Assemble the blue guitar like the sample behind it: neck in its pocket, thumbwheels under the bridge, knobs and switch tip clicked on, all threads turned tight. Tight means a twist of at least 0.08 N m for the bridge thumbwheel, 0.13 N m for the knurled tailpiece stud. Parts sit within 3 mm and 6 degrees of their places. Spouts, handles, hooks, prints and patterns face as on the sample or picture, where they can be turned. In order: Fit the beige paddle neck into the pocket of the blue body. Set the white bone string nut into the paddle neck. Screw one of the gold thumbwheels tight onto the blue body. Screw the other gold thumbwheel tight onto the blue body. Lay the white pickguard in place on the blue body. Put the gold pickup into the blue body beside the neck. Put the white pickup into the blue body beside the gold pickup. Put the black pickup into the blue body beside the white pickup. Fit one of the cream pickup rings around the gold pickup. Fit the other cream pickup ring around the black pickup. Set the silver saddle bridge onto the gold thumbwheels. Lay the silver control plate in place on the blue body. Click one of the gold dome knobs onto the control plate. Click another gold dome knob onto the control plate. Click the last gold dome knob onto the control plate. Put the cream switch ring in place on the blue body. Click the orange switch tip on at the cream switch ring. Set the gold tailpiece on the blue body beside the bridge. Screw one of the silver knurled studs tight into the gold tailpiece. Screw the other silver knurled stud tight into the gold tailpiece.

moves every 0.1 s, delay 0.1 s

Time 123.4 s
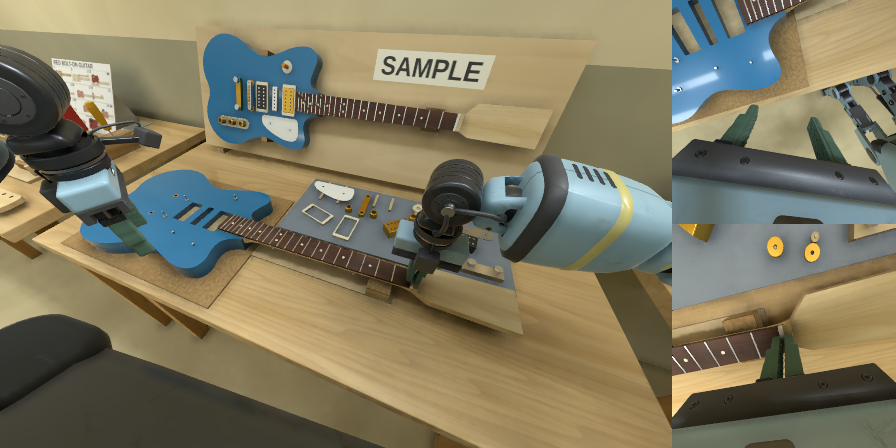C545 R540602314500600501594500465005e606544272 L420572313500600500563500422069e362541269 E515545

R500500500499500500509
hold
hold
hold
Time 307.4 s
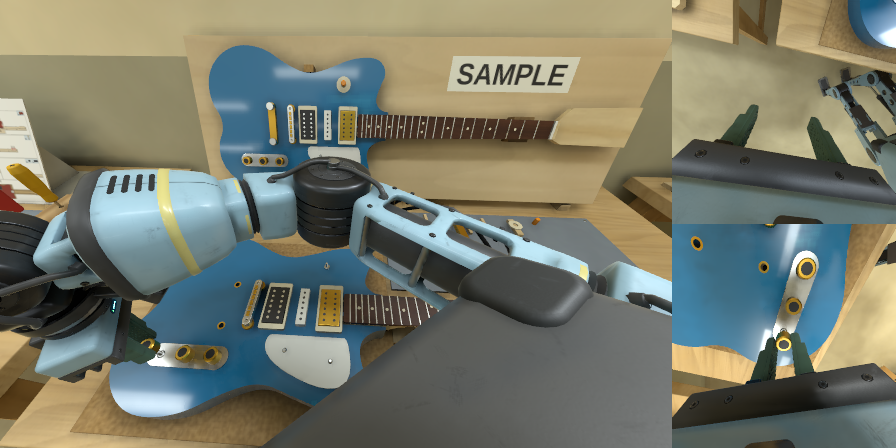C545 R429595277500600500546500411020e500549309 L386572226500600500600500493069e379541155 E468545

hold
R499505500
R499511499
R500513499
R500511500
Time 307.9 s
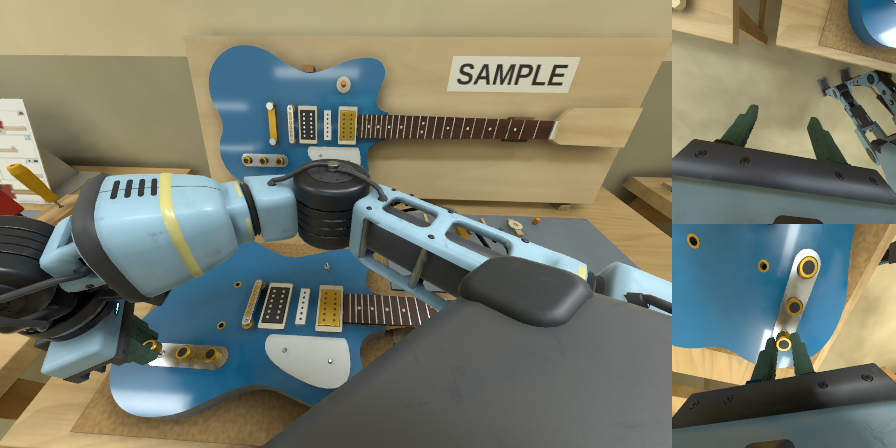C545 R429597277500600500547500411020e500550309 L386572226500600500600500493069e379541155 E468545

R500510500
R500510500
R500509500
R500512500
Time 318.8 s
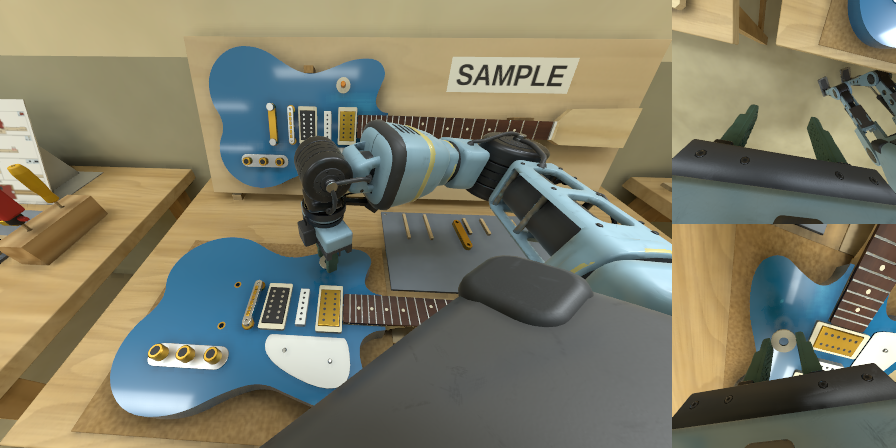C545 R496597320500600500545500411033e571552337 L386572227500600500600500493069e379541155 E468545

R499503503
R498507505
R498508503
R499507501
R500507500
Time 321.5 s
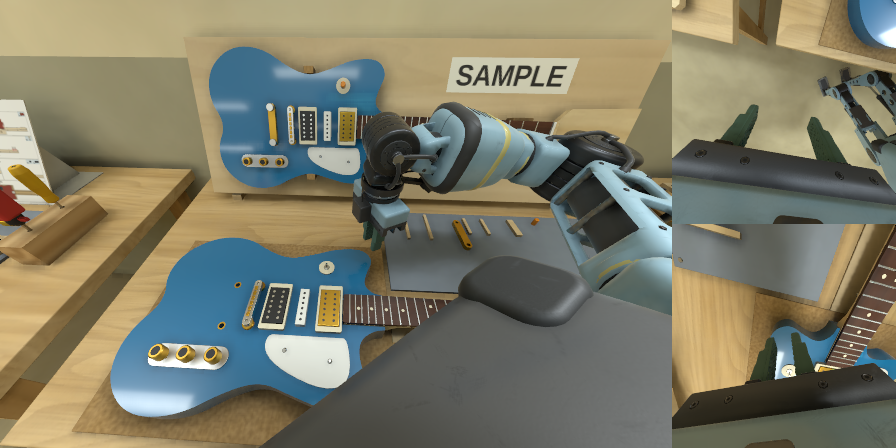C545 R522592330499600500539500408022e596549330 L386572227500600500600500493069e379541154 E468545

R561502518500505499500
R561502518500504500500
R562502518500504500500
R562502519500505499500
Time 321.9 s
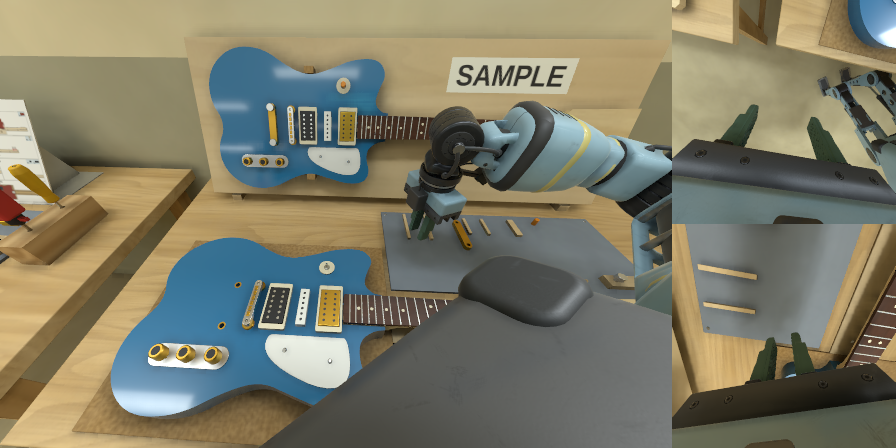C545 R549593339499600500533500406022e620547314 L386572227500600500600500493069e379541154 E468545

R562502519500505499500
R561501519500505500500e525496465
R562501519500505500500
R561502518500504499500
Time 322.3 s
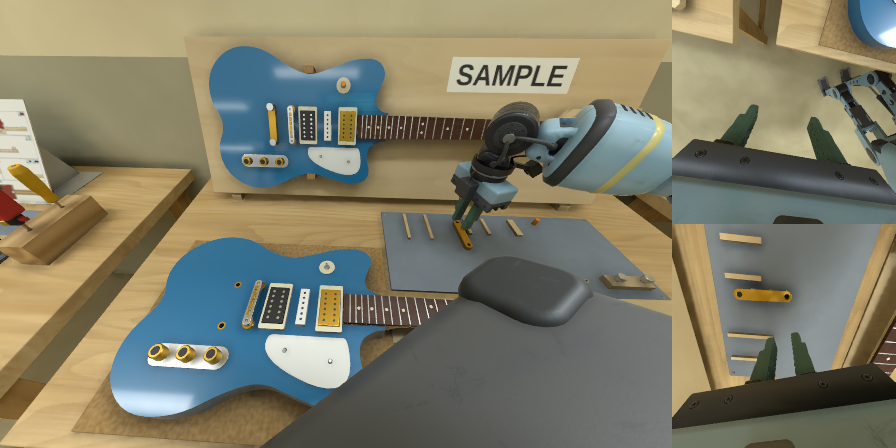C545 R577594347499600500526500403022e634543297 L386572227500600500600500493069e379541154 E468545

R562502518500504499500
R561502519500504500500
R561501519501505500500e505499488
R561502519501505499500e503501493
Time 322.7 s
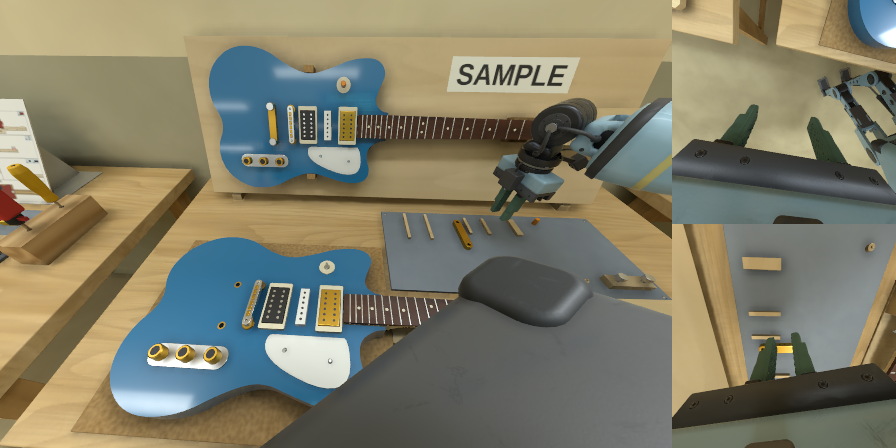C545 R604594356499600499520500402022e639541287 L386572227500600500600500493069e379541155 E468545

R561503519500504499500e500501500
R559505519500504499500e498501505
R551509516e497502508
R542512514
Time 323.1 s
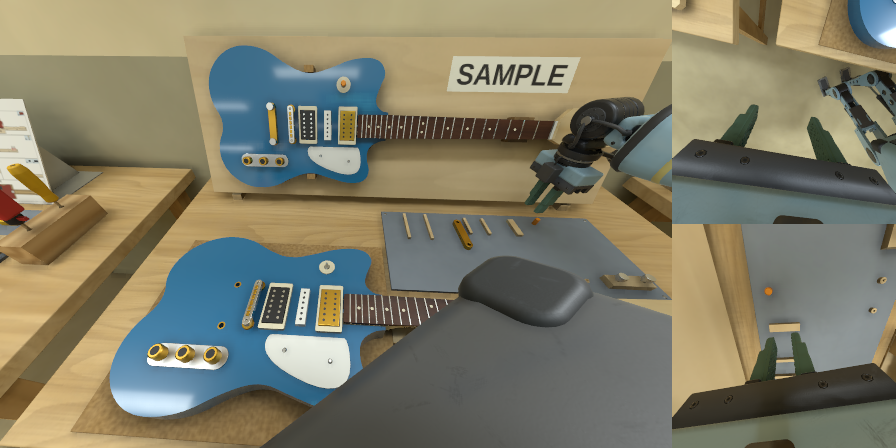C545 R630596364499600499513500401022e639541286 L386572227500600500600500493069e379541154 E468545

R530512510
R519510507
R509505504
R502502502500501500500
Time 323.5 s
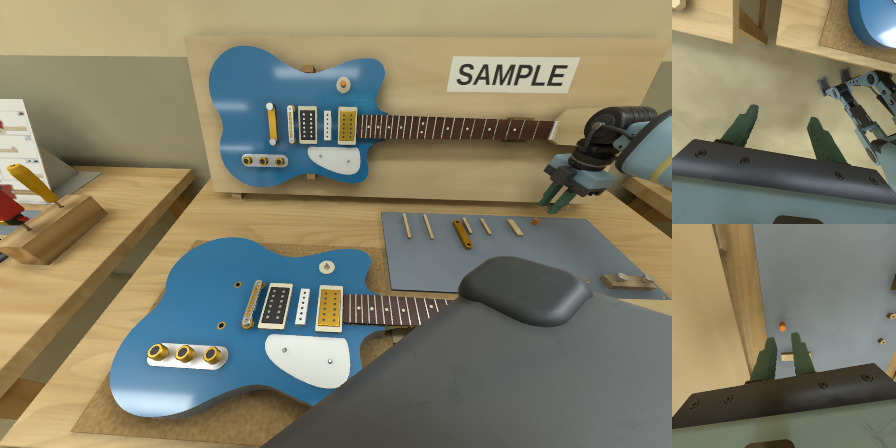C545 R642601367500600500513500401022e638542289 L386572227500600500600500493069e379541154 E468545

hold
hold
R499506500
R500512500
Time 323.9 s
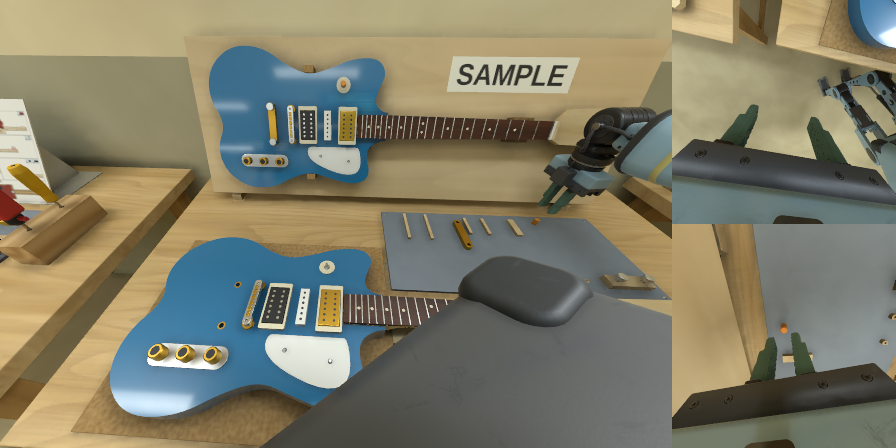C545 R642601368500600500512500401022e637542290 L386572227500600500600500493069e379541155 E468545

R500520500
R500525500
R500522499
R500514500
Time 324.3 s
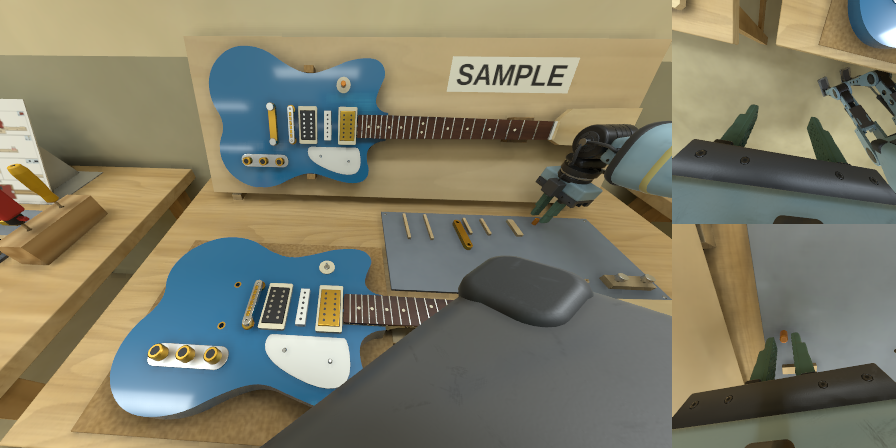C545 R642610368500600500512500401022e637543291 L386572227500600500600500493069e379541154 E468545

R500506500
hold
R499500500
R500500500500500500478
R500500500
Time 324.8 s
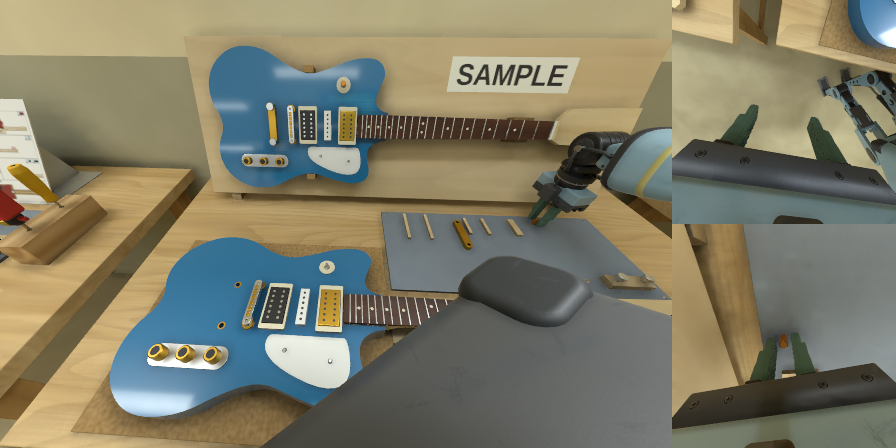C545 R642613368500600500512500401022e637543291 L386572227500600500600500493069e379541155 E468545

hold
hold
hold
hold
R500492500
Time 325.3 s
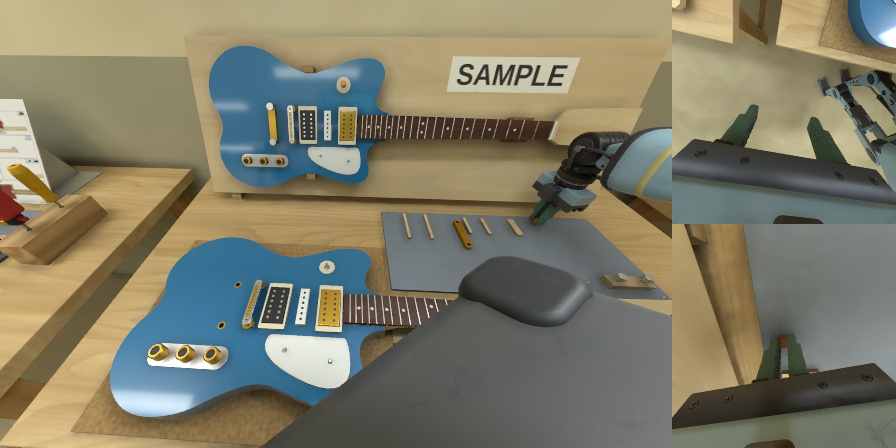C545 R642613368500600500512500401011e637543291 L386572227500600500600500493069e379541155 E468545

R500481500
R499466500
R495457499e502499494
R483463495e503499493
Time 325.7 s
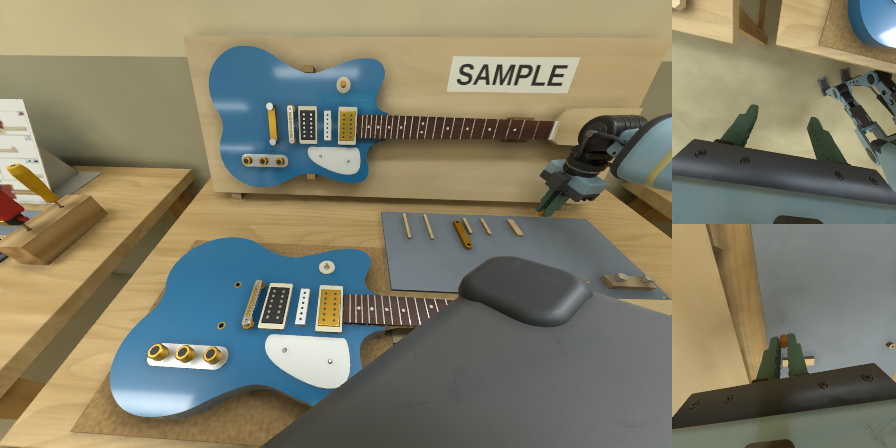C545 R641602368500600500512500401011e637542290 L386572227500600500600500493069e379541154 E468545

R470475491500499500500e504500492
R455487487
R444497483500499500500
R438500481
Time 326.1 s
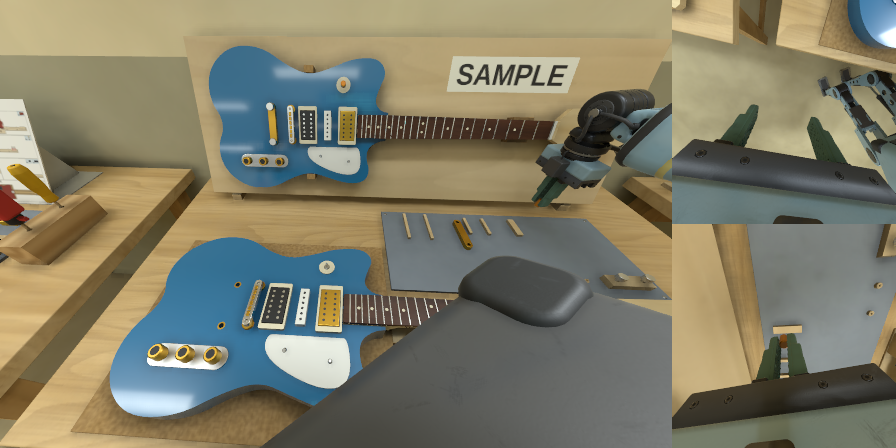C545 R626592363500600500513500401011e639541286 L386572227500600500600500493069e379541155 E468545

R437500480499499501500
R436501481499498501500e497504508
R435502481e495506513
R436501481500499501500
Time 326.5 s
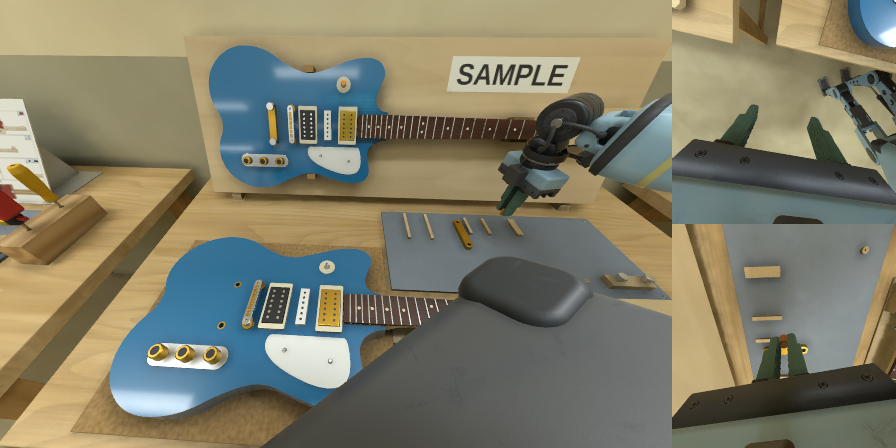C545 R599592354501600500515500401011e639541286 L386572227500600500600500493069e379541155 E468545

R437501481
R437501481499498501500
R436501481
R437500482500499500500
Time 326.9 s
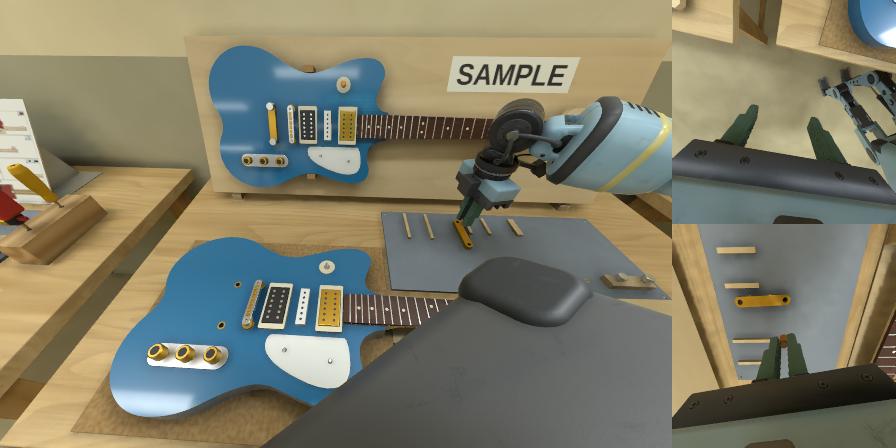C545 R571593345500600500517500402011e634543296 L386572227500600500600500493069e379541155 E468545

R438500482500499500500
R437500481e463508542
R437501481500499501500e457505541
R438500482
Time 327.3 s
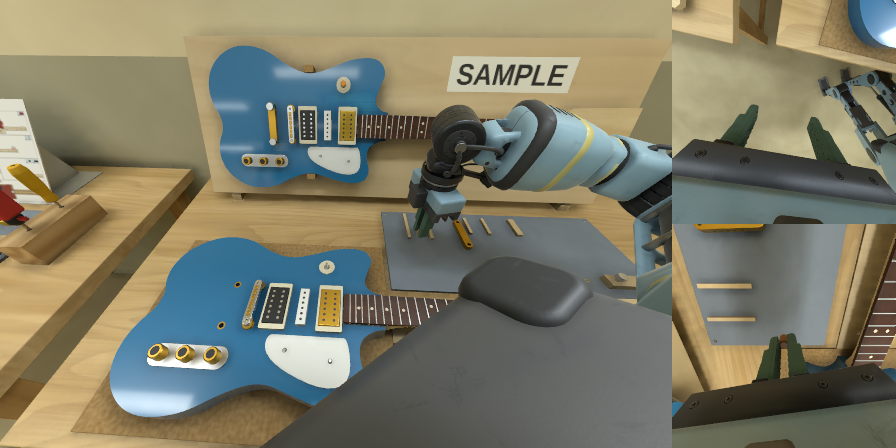C545 R544593337500600500519500402011e620547314 L386572227500600500600500493069e379541155 E468545

R438500482500499501500
R438501481500498500500
R438501481e438503528
R442502483e441501521
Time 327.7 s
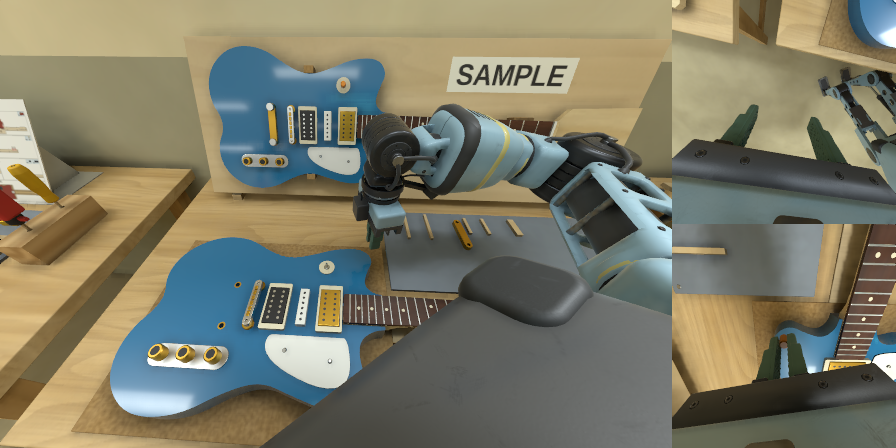C545 R516593328501600500521500402011e597550330 L386572227500600500600500493069e379541155 E468545

R449504485500499501500e448503514
R463506489e462504508
R477505494
R489503497
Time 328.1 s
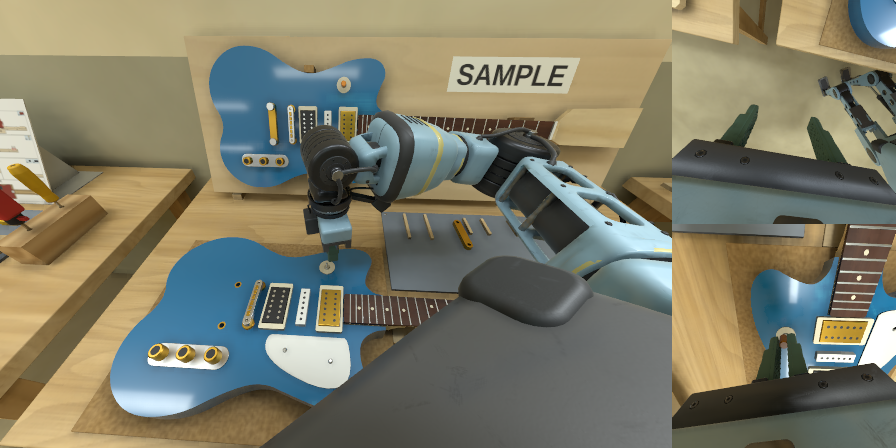C545 R497595322501600500522500402011e574550336 L386572227500600500600500493069e379541155 E468545

hold
hold
hold
hold
R500506500
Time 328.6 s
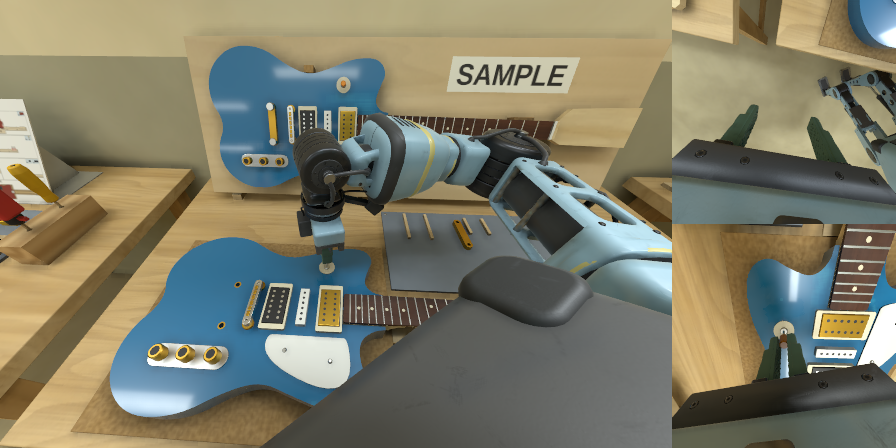C545 R495595321500600500522500402011e571551337 L386572227500600500600500493069e379541155 E468545

R500511500
R500512500
R500510500
R501510500
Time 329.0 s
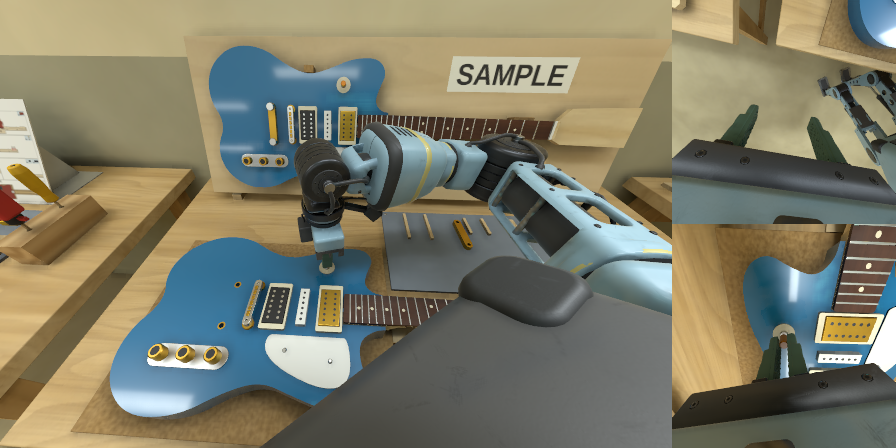C545 R495599321500600500522500402011e571553337 L386572227500600500600500493069e379541155 E468545

R501512500
R501513500
R501514500
R501512500
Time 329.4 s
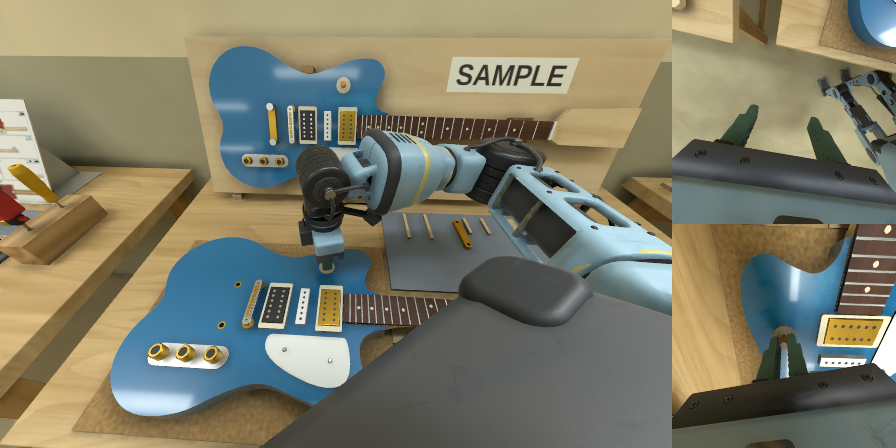C545 R495601322499600501522501402011e571554337 L386572227500600500600500493069e379541155 E468545

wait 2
R501506500
R501500500
R501499500
hold
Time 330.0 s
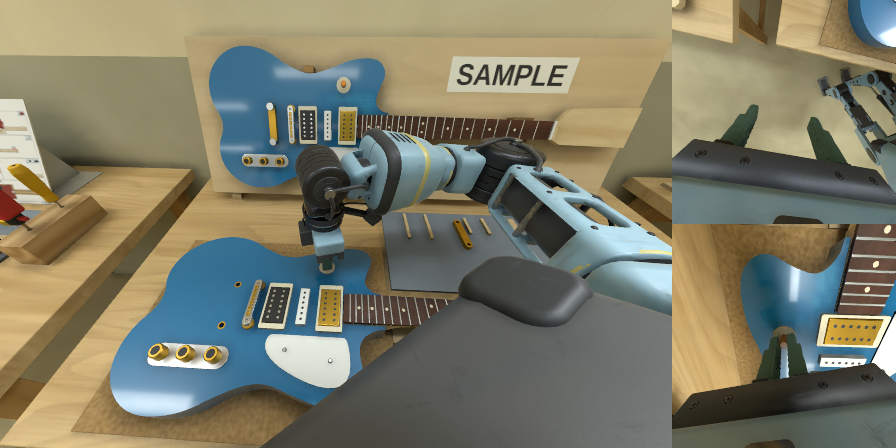C545 R495601321500600500522500402011e571554336 L386572227500600500600500493069e379541154 E468545

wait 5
R501499500500500500510
R501499500500500500507
hold
hold
hold
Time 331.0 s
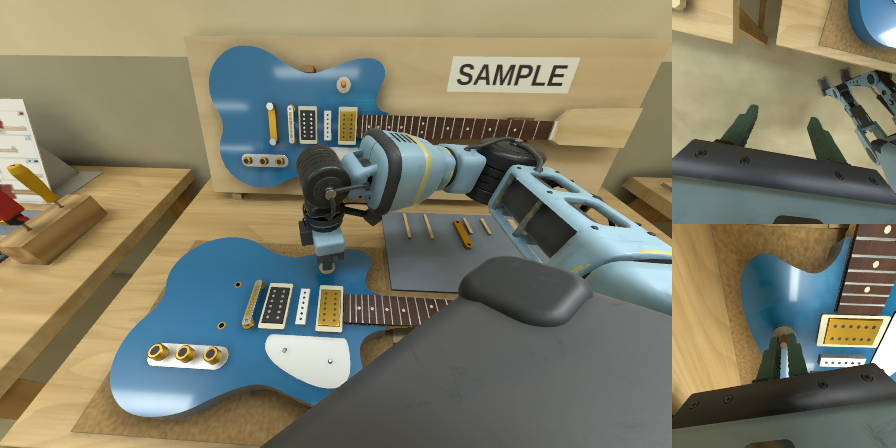C545 R495601321499600500522500402011e572554336 L386572227500600500600500493069e379541155 E468545

R500499500
hold
hold
hold
R500492500
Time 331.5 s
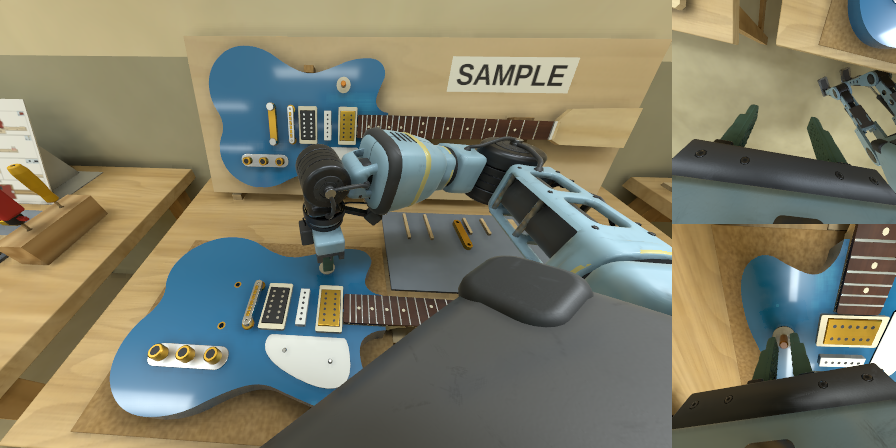C545 R495601321500600500522500402018e572554336 L386572227500600500600500493069e379541155 E468545

R500482500
R503473501500498500500
R509471503500496499511
R521479508500490500500
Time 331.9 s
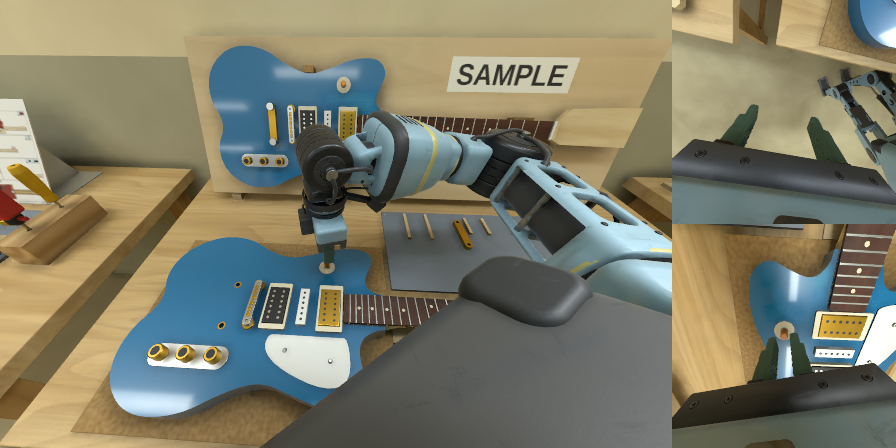C545 R497590322500600500525500403023e572549337 L386572227500600500600500493069e379541155 E468545

R534492511500484500500
R544500514500479500500
R550504516499476500500e553498483
R552505517499475499500
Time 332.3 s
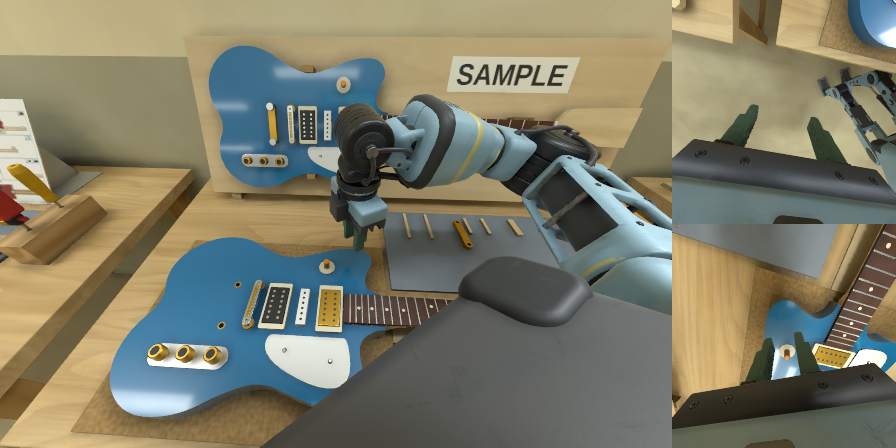C545 R512589327499600500548500412029e585549334 L386572227500600500600500493069e379541154 E468545

R552505517500475499500
R552505517500474500500
R552505518500474500500
R551505517500475500500
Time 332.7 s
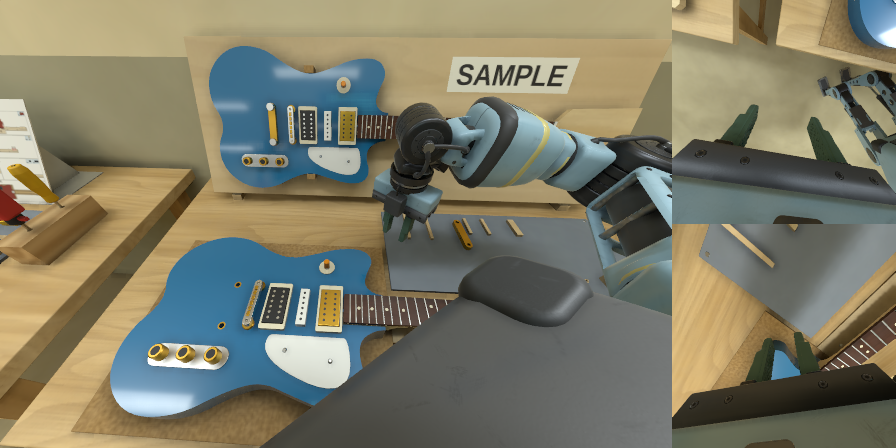C545 R535591335500600500577500436029e608548323 L386572227500600500600500493069e379541154 E468545

R551505517500475500500
R551505518500474499500
R552505518500474499500
R552506517500476500500
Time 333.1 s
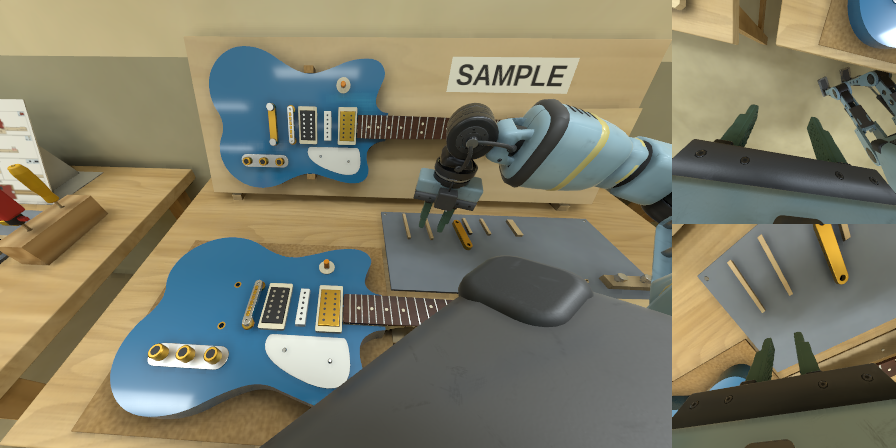C545 R557594343500600500595500470029e625546309 L386572227500600500600500493069e379541155 E468545

R550507517500478500500
R546511515500484499500e514496479
R539514513500491499500e511500483
R529512510500496500500
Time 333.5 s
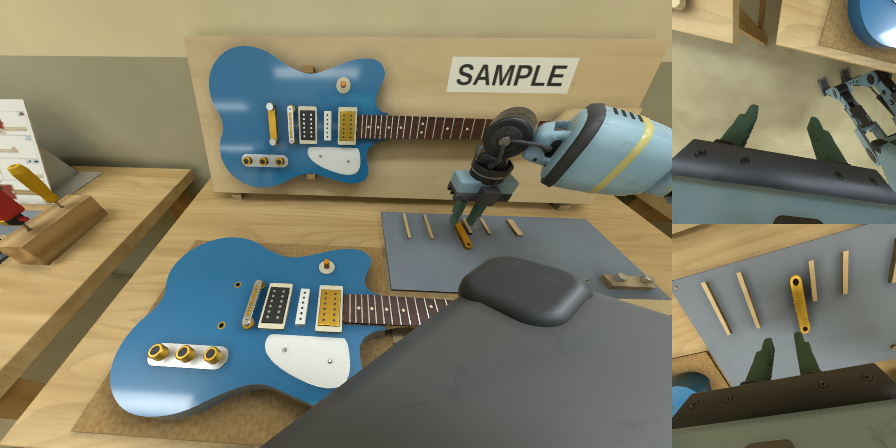C545 R578598350500600500600500497029e634543297 L386572227500600500600500493069e379541155 E468545

R519509507
R509505503
hold
R500500500
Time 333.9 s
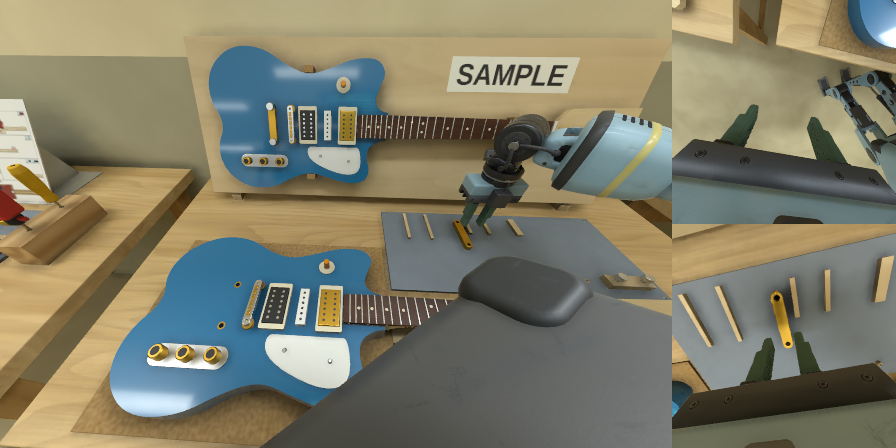C545 R585601353500600500600500499029e636543294 L386572227500600500600500493069e379541155 E468545

hold
R500501500
R500506500
R501514500
R501523500
R500528500
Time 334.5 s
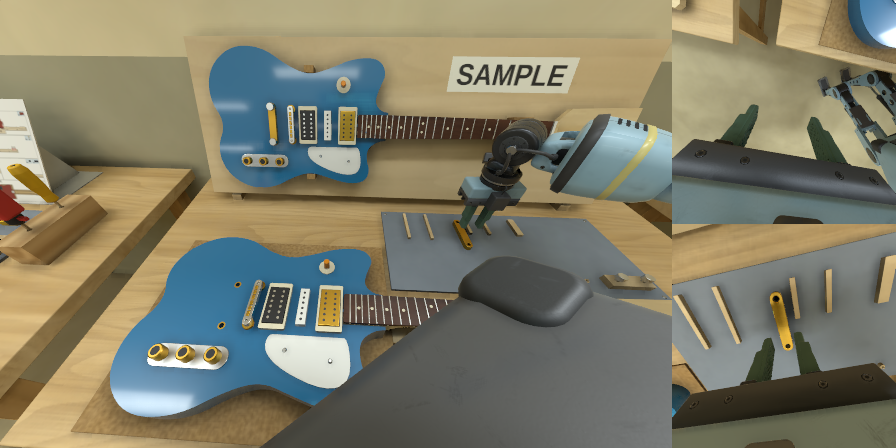C545 R586604353500600500600500499029e636543294 L386572227500600500600500493069e379541155 E468545

R500524500
R500515500
R500507500
R500502500
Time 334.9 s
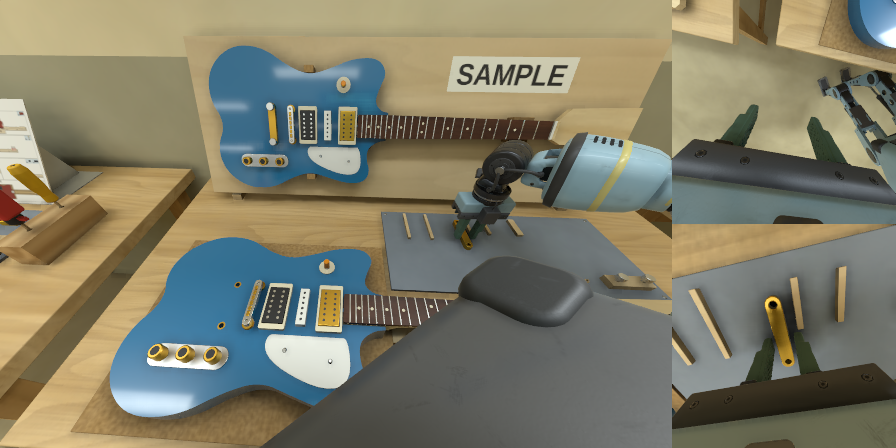C545 R586614353500600500600500499029e635543295 L386572227500600500600500493069e379541154 E468545

hold
R500500500500500500480
hold
hold
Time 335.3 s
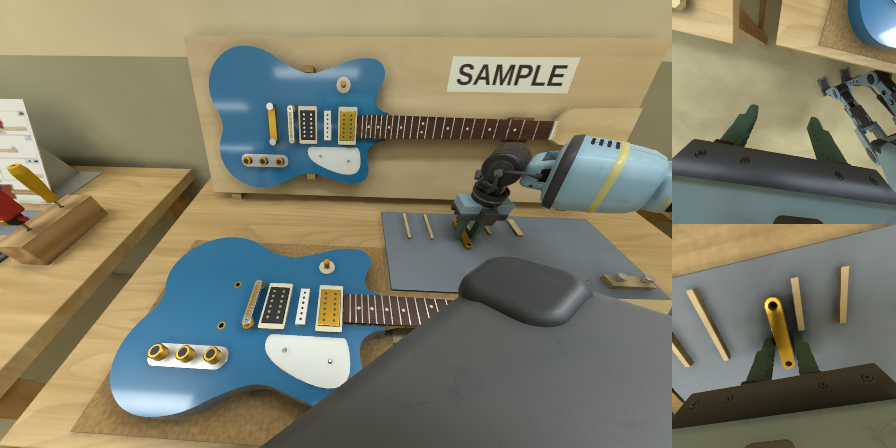C545 R586614353500600500600500499021e635543295 L386572227500600500600500493069e379541155 E468545

hold
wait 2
R500492500
R500482500
R499467500
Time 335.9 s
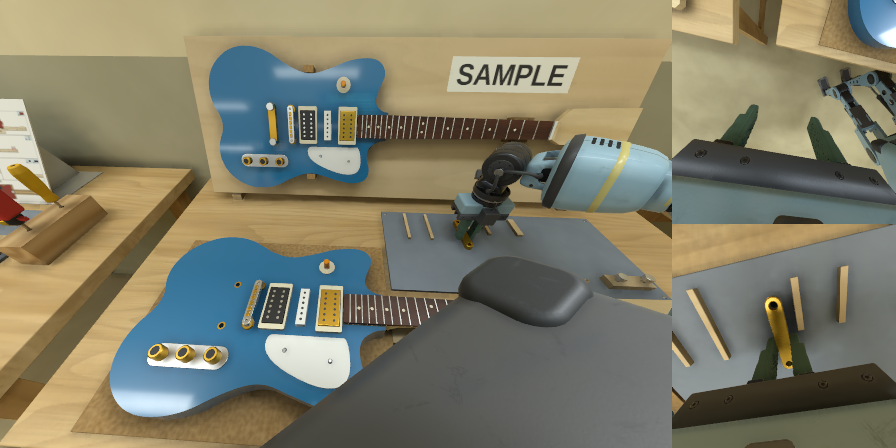C545 R586613353500600500600500499018e635543295 L386572227500600500600500493069e379541154 E468545

R496458498
R486462495
R475473491
R459486485500500500500
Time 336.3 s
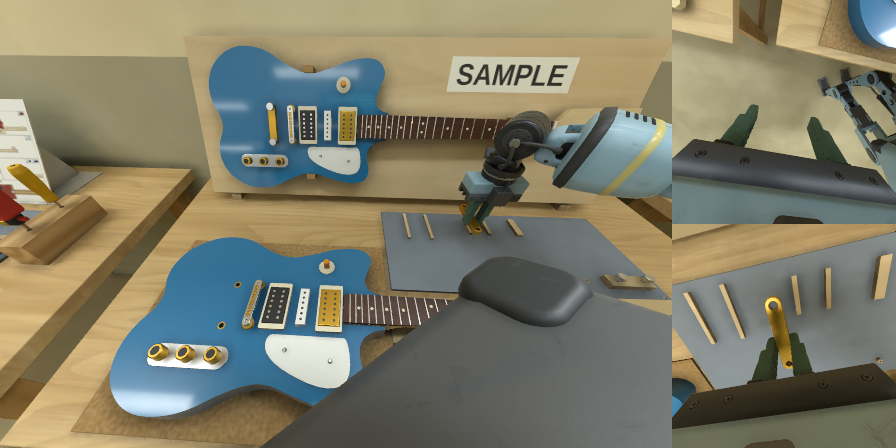C545 R583597352500600500600500499018e635542294 L386572227500600500600500493069e379541155 E468545

R448495480
R442499477
R441500477
R441501477500501501500e468508537
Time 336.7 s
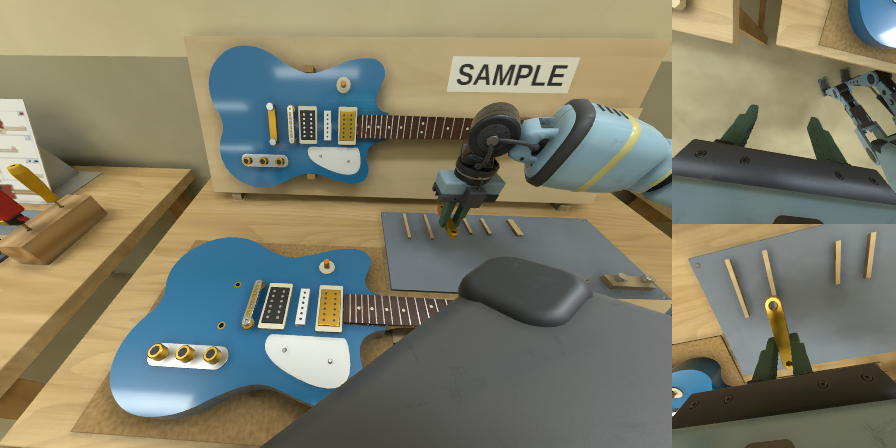C545 R562594344500600500600500499018e629544304 L386572227500600500600500493069e379541155 E468545

R441501477e464507537
R441499477e456507538
R441500477e450507537
R441500478500501500500e446506534
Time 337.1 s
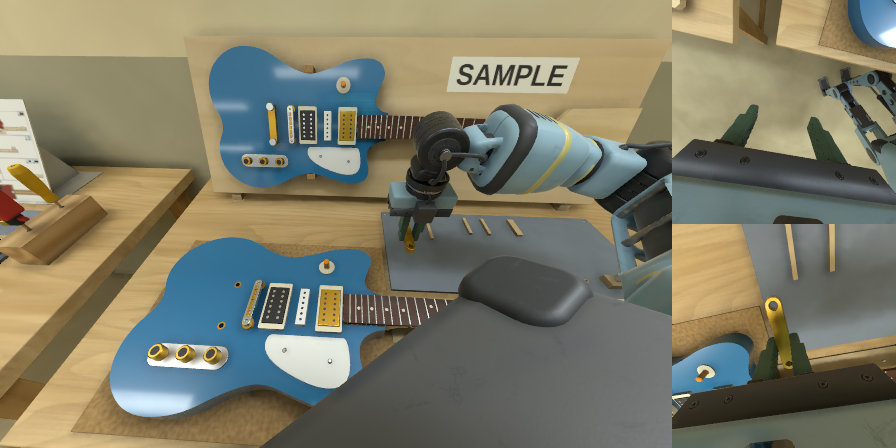C545 R536594333500600500600500498018e613548320 L386572227500600500600500493069e379541155 E468545

R441500478e441506530
R440500477e439505526
R441500477e437504520
R441499477e436503514
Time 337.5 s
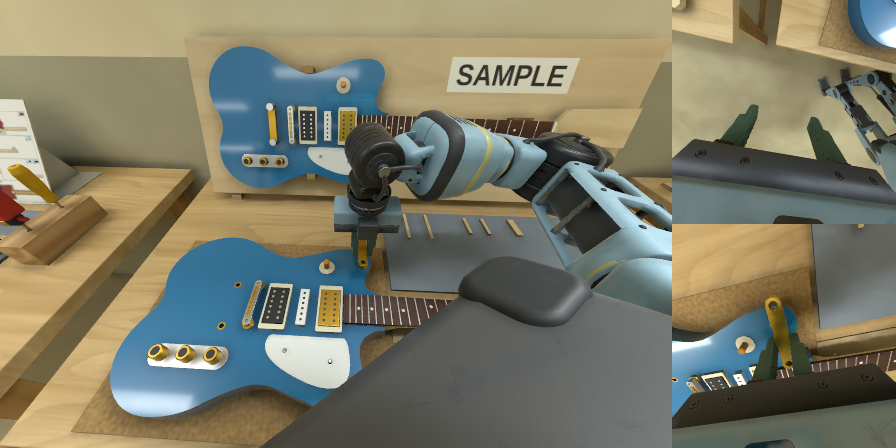C545 R511594323501600500600499497018e587550334 L386572227500600500600500493069e379541154 E468545

R440499478500501501500e434501507
R440501477e436501502
R441500477
R441500477
